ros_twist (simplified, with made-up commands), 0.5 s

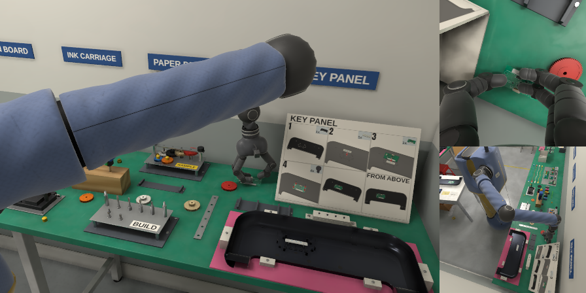R 888 -468 21, 4 -14 -99, -42 90 -14, 20, tips 0 -22 159, 15 20 160, -15 21 161. Base. Camera -143 -681 680, 84 29 -45, 33 -94 2

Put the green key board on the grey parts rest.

twist: {linear: {x: 0.002, y: 0.020, z: 0.026}, angular: {x: 0.10, y: 0.15, z: 1.08}}
gripper: {position: 0.049}
thumb: {thumb_x: 0.000, thumb_y: -0.029, thumb_z: 0.002}
index: {index_x: 0.000, index_y: 0.029, index_z: 0.002}
middle: {middle_x: 0.000, middle_y: 0.028, middle_z: 0.000}
cmd_vel: {linear: {x: 0.000, y: 0.000}, angular: {z: 0.000}}
